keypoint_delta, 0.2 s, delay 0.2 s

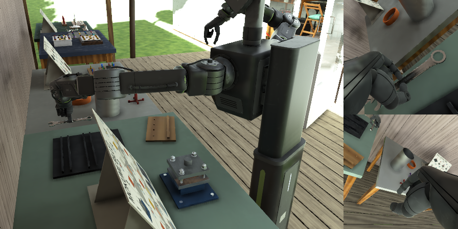R 183 307 1458, 0 100 -1, -100 0 8, 11, tips 13 22 104, 13 56 106, 6 37 63, -8 34 55, -18 33 50. L -419 571 1150, 3 100 -9, 37 -9 -93, 3, tips 15 -27 91, 16 -47 91, 5 -38 54, -8 -35 48, -18 -35 43. Base. Camera 619, 0 42 91, 100 0 0

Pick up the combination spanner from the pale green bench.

R500500500505500500496500501t500500500i500501500m500500500r500499500l500500500 L599452529509502512504501499t501495498i500503498m500500499r500500499l500500500 B500500500
